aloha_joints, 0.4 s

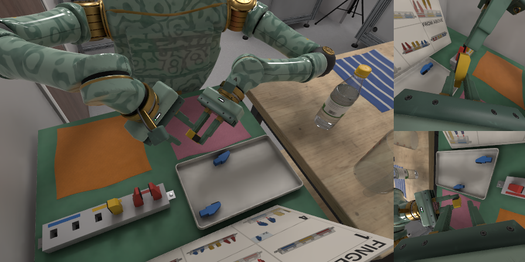R joints 124 30 -98 87 153 -81 46, 538 -32 197, -7 55 -83, 49 -71 -51, 38. L joints 88 43 -73 127 69 -57 51, 516 13 137, 50 -71 -51, -82 -58 1, 21. Torso joints 221. Base. Camera 835 -77 595, -59 16 -80, 21 98 4
[1.529, 0.755, -1.278, 2.220, 1.198, -1.001, 0.897, 0.19, 2.162, 0.519, -1.703, 1.526, 2.667, -1.408, 0.802, 0.35, 0.221, 0.000, 0.000, 0.000]

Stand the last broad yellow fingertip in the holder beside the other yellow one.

[1.525, 0.754, -1.278, 2.221, 1.186, -0.992, 0.881, 0.00, 2.161, 0.519, -1.703, 1.526, 2.667, -1.408, 0.801, 0.35, 0.221, 0.000, 0.000, 0.000]
